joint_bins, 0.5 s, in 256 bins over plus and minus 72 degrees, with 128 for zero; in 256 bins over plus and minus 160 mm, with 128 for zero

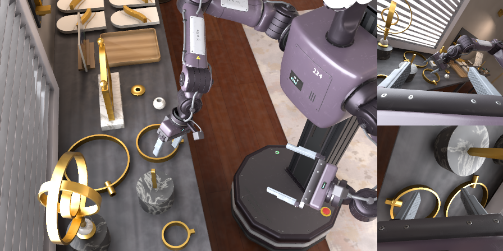R joints 112 29 -114 101 -66 -7 -122, 579 -114 129, 41 1 -91, 89 22 40, 77. L joints -18 50 51 134 -58 35 -81, 417 218 358, 50 -86 -8, -77 -48 42, 110. Torso joints 632. Camera 875 539 1223, -30 -51 -81, -87 49 1

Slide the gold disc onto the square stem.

123 185 128 150 147 121 157 190 128 128 128 128 128 128 128 255 127
